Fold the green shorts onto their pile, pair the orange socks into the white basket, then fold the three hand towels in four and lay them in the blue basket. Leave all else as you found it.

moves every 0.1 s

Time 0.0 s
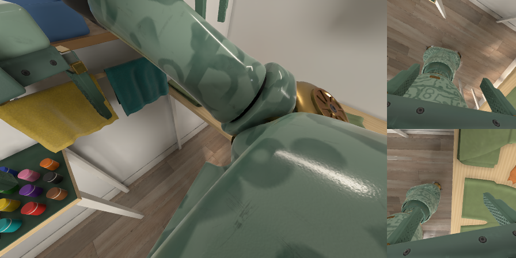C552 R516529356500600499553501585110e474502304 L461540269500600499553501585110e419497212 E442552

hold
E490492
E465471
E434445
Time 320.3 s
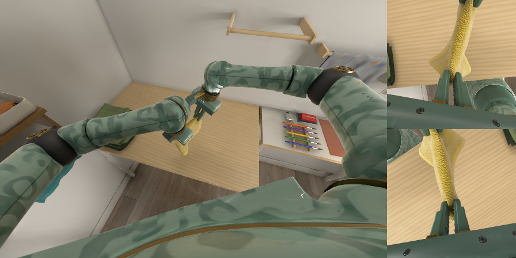C555 R508611340471596499424478562010e591552316 L488611315497595530576522439009e420569282 E486554

R497470501504506503500 L493470503503506503500
R496470501503506502500 L492470504503506502500
R496470500503506502500 L492470504503506502500e492482503
R495470500503506502500 L492470504504506503500e493483503
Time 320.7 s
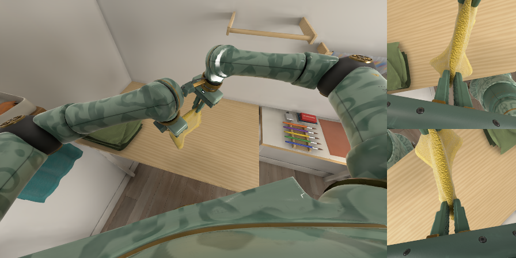C555 R506598340468595507431472567010e592546316 L484598317496594535569528433009e417560284 E486554

R496470501504506503500 L492470505504506503500
R496470501504506503500 L492470505504506503500
R495470501503506502500 L491469506503507502500
R494471501503506502500 L491470506503506502500
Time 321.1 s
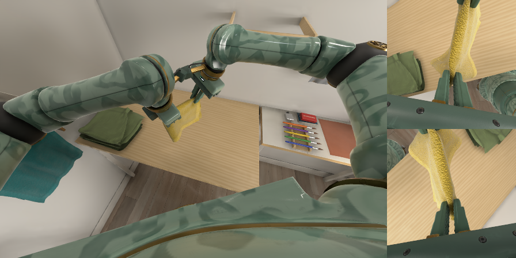C555 R504585341466593515439466571010e592539316 L480585319496591540561534429009e413551285 E486554

R493471501504506503500 L491470506504506502500
R494470501504506503500 L491471506504506503500e493486499
R495470502504506502500 L490470507504506503500e493488498
R494471502503506502500 L490471507503506503500e494487498
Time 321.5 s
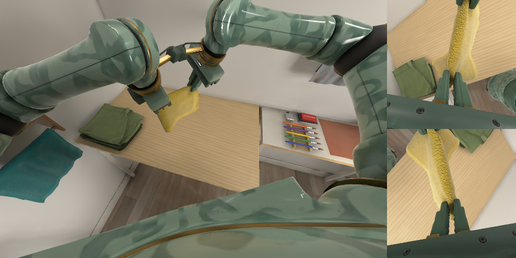C555 R502574342464591523446460574010e591532317 L477574322497589545554539426009e410544285 E486554

R493470502503506503500 L489471508503506502500
R493470502504506503500 L489470508504506502500
R493471502504506502500 L490470508504506503500
R493471502504506502500 L490471509504506503500
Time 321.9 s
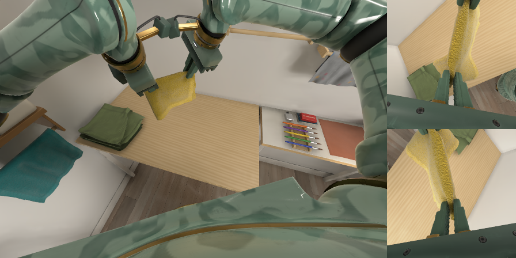C555 R499560343464588531455454577010e589525317 L472560326498586551544546423009e407538283 E486554

R493471502504506503500 L489471509504506502500e497493498
R493471502504507503500 L488471509504506502500
R493471503504507502500 L488472510504506503500
R492471503504506502500 L489472510504506503500
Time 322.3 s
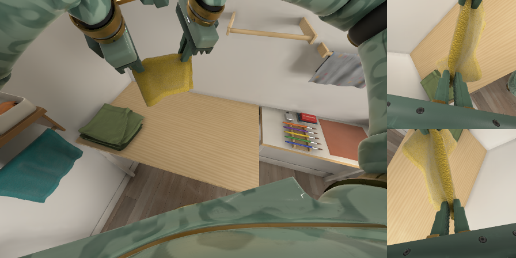C555 R495547345464584540465448578009e585517316 L467547331500583555536552422009e406535282 E486554

R492471502504506503500 L488471510504507502500
R492471502503506503500 L488472510503506502500e500497500
R492473502503505502500e490481495 L488474511503505503500e502497501
R493475503503505502500 L490476510504505503500
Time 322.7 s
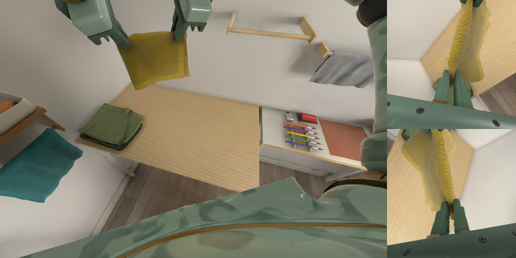C555 R492535346465581547473443578009e580508314 L462535335503581559526556422009e406532282 E486554

R494479502503505502500 L492479508504505502500
R495482502503504502500 L493482507503504501500
R496487501502503501500 L494487506502503501500
R498491501501502501500 L495491504
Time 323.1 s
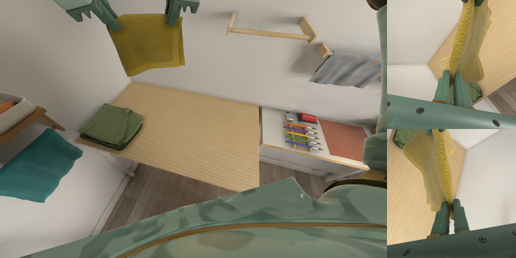C555 R489527347466579552479440577009e577503313 L459527339505578562520560423009e406531282 E486554

R499495501 L498495502
R500498500501500500500
R501499499
hold
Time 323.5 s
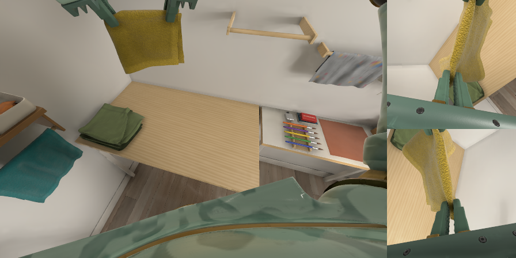C555 R489526347466578553480439577009e577503313 L458526340505578562520560423009e406530282 E486554

hold
hold
hold
hold
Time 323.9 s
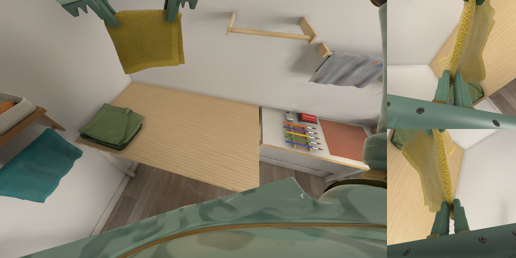C555 R489526347466578553480439577009e577503313 L458526340505578562520560423009e406530282 E486554

hold
hold
hold
hold
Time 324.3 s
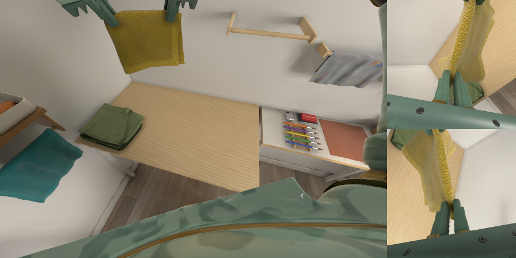C555 R489526347466578553480439577009e577503313 L458526340505578562520560423009e406530282 E486554

hold
hold
hold
hold
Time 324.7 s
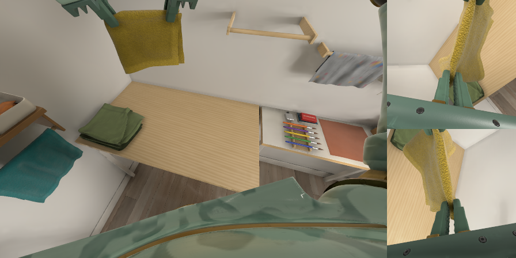C555 R489526347466578553480439577009e577503313 L458526340505578562520560423009e406530282 E486554

hold
hold
hold
B500501503
B501503509
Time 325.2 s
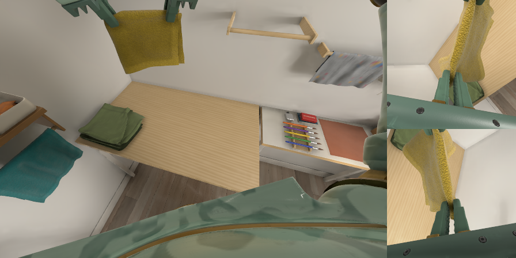C555 R489526347466578553480439577009e576503313 L458526340505578562520560423009e406530282 E486554

L499499499 B502506518
B503509528
B503512537
B504515546
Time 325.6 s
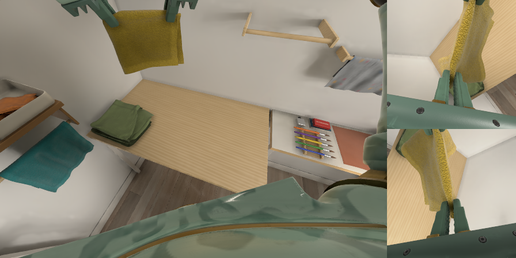C555 R489526347466578553480439577009e576503312 L458526340505578562520560423009e406530282 E486554

B505518553
B505520560
L498500499 B505522566
B506524571
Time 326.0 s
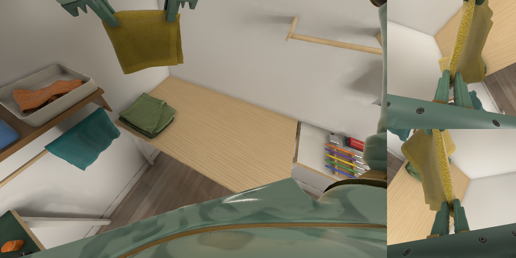C555 R489526347466578553480439577009e576503312 L458526340505578562520560423009e406530282 E486554

B506525575
B506526578
B507527581
B507527581
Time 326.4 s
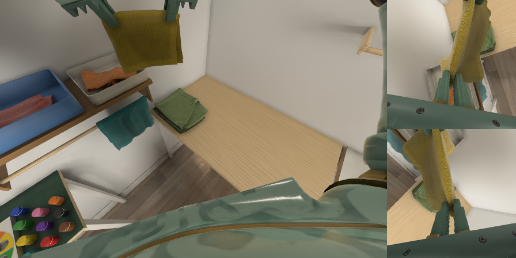C555 R489526347466578553480439577009e577503312 L458526339505578562520560423009e406530282 E486554

B506528581
B506527579
B506526577
B506524573
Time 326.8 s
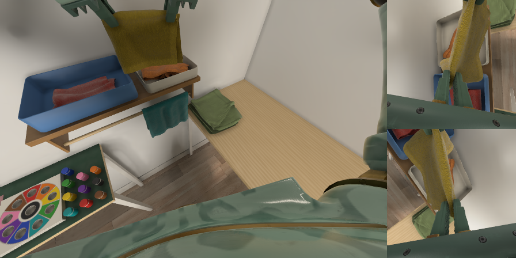C555 R489526347466578553480439577010e577503313 L458526339505578562520560423009e406530282 E486554

B506523568
B505521563
B505519557
B504516549
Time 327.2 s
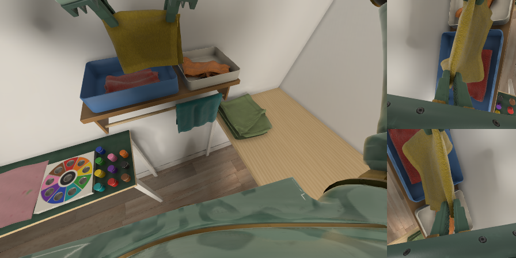C555 R489526347466578553480439577010e577503313 L458526339505578562520560423009e406530282 E486554

B504514542
L502499499500500501500 B503511533
B502507523
B501505514
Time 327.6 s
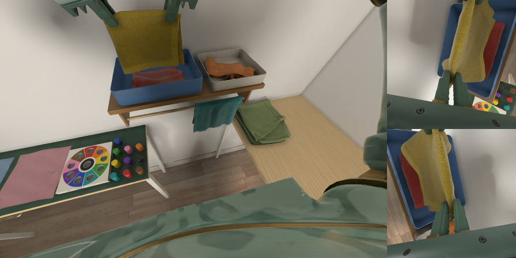C555 R489526347466578553480439577010e577503313 L458526339505578562519560423009e407530282 E486554

B501502506
hold
hold
hold
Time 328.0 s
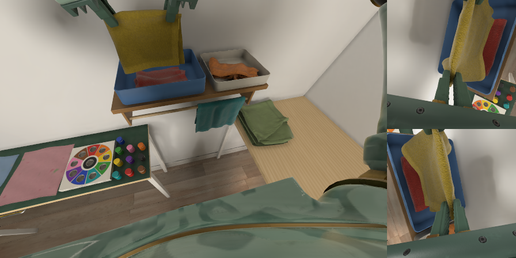C555 R489526347466578553480439577010e577503312 L458526339505578562519560423009e406530282 E486554

hold
hold
hold
E504494
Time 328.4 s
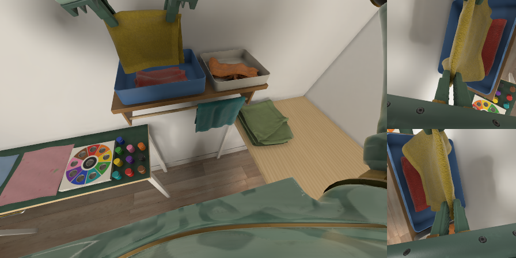C555 R489526347466578553480439577010e577503313 L458526339505578562519560423009e406530282 E486554

E518474
E538447
E552427
E552428
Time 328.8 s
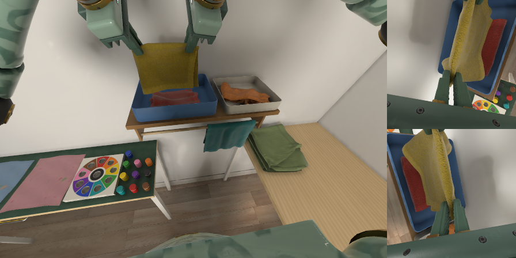C545 R504530346473578557490439579010e586507301 L472530342512578561510560421009e413534292 E493544

E536450
hold
hold
hold
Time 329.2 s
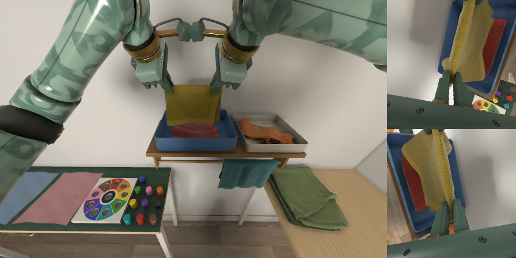C535 R519534344480578559500439579010e595511289 L487534344520578559500560420009e422538301 E500535

hold
hold
hold
hold
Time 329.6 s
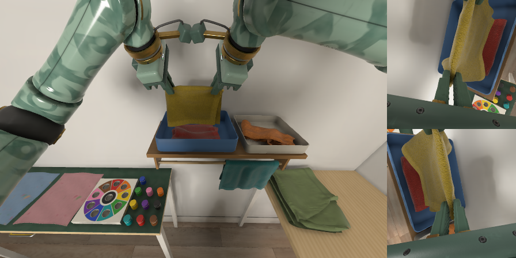C535 R519534344480578560500439579010e595511289 L487534344520578559500560420009e422538301 E500534

hold
hold
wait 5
R500500503 L500500503
R501500507501500500500 L500500507501500500500
